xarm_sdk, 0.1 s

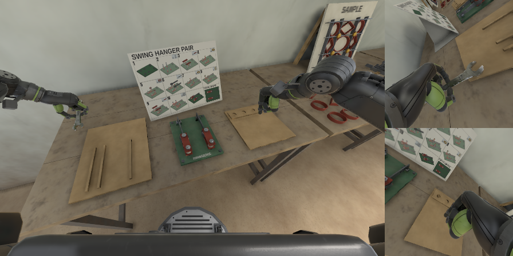R 471 -267 121, -1 -2 -100, 97 24 -1, 0, tips 21 44 80, 17 47 124, 6 44 75, -10 40 66, -22 38 60. L 520 515 45, 1 -2 -100, -50 87 -2, 4, tips 19 -33 106, 20 -59 108, 7 -45 63, -10 -43 56, -22 -42 51. Base. Head 0 50. Camera 99 2 463, 64 0 -77, 0 -100 0
right.set_servo_cartesian([470.7, -267.5, 120.8, -179.1, 0.8, 104.1])
right.set_gripper_position(0)
right.move_thumb(20.8, 43.8, 80.3)
right.move_index(17.4, 46.6, 124.1)
right.move_middle(6.3, 43.5, 74.7)
right.move_ring(-9.9, 40.2, 66.0)
right.move_little(-22.3, 38.3, 60.0)
left.set_servo_cartesian([519.5, 515.4, 44.9, -178.9, 0.1, -150.2])
left.set_gripper_position(37)
left.move_thumb(18.5, -32.7, 106.4)
left.move_index(20.0, -59.1, 108.0)
left.move_middle(6.7, -44.7, 62.7)
left.move_ring(-10.5, -42.6, 55.7)
left.move_little(-21.8, -41.9, 50.9)
base.move(0.0, 0.0, 0.0)
head.move(0.0, 49.9)

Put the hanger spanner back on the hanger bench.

right.set_servo_cartesian([470.7, -267.2, 120.8, -179.2, 0.8, 104.1])
right.move_thumb(20.8, 43.9, 80.2)
right.move_index(17.2, 47.3, 124.7)
right.move_middle(6.2, 43.0, 75.1)
right.move_ring(-10.0, 40.2, 65.8)
right.move_little(-22.3, 38.3, 59.9)
left.set_servo_cartesian([519.6, 515.8, 45.2, -178.9, 0.1, -150.2])
left.set_gripper_position(0)
left.move_thumb(20.6, -46.9, 99.3)
left.move_index(21.1, -44.1, 98.7)
left.move_middle(6.8, -44.5, 63.3)
left.move_ring(-9.8, -42.5, 55.6)
left.move_little(-21.3, -41.4, 51.5)
base.move(22.3, 39.4, -4.5)
